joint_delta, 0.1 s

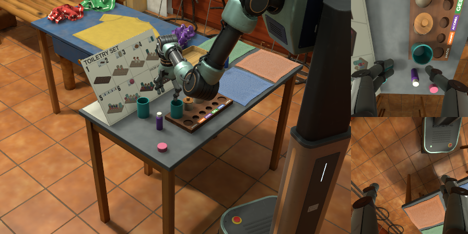R joints -38 79 125 59 -66 -52, 293 -399 205, 0 0 -100, 0 100 0, 126, tips 0 -75 146, 12 74 147, -12 74 147. L joints -2 26 98 26 -95 29, 407 371 129, 0 0 -100, -90 -43 0, 66, tips 0 42 145, 12 -41 147, -12 -41 147. Torso joints 862. Base. Camera -974 910 1117, 74 -31 -60, -38 -93 1

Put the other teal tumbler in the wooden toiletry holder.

R498503500500503502500 L532526447525517478501t500500500i500499500m500499500 B500500500
